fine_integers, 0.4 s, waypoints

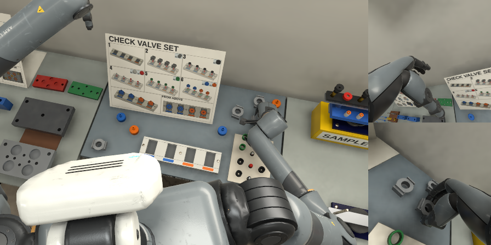R 427 -453 28, 0 0 -100, 89 -46 0, 38, tips 17 19 124, 26 74 125, 6 74 124, -13 40 64. L 625 47 506, 0 0 -100, -100 0 0, 96, tips 17 13 122, 29 -106 123, 6 -107 125, -18 -107 121. Camera 24 -73 1032, 41 -9 -91, -21 -98 0
42727,-45318,2798,-26850,-16257,3,3845,1713,1893,12354,2601,7407,12455,560,7369,12430,-1316,4028,6409,62464,4705,50600,22212,-22215,-5,9600,1693,1265,12196,2906,-10598,12349,560,-10691,12459,-1799,-10699,12100

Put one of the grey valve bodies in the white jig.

42499,-40864,6528,-24807,-19212,51,2326,1799,3148,12093,2500,6648,12350,560,6724,12263,-1320,4032,5934,62452,4707,50609,22205,-22223,-4,9600,1693,1265,12196,2906,-10598,12349,560,-10691,12459,-1799,-10699,12100
